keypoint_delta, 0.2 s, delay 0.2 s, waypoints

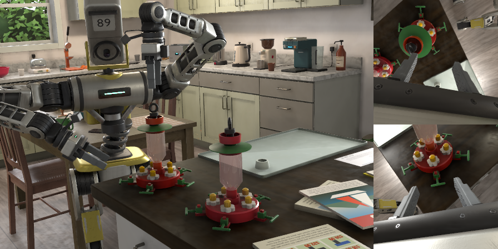R -269 402 1331, 82 57 6, 7 0 -100, 70. L -106 185 1408, -2 100 0, 16 0 99, 70. Base. Camera 486, -1 22 98, 100 5 0

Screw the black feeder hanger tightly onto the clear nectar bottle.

done
